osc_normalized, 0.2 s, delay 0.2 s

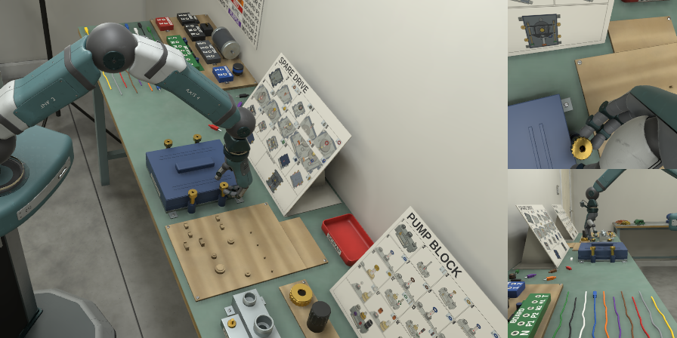R 498 327 80, -58 16 -80, 77 -20 -60, 29, tips 15 26 125, 25 70 125, 7 69 126. Base. Camera 782 -706 1109, -15 73 -67, 94 31 12

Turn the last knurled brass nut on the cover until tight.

[-0.030, 0.016, 0.003, 0.000, -0.003, -0.668, 0.48, 0.000, 0.000, 0.000, -0.004, -0.006, 0.003, 0.001, 0.019, 0.005, -0.001, 0.000, -0.001]
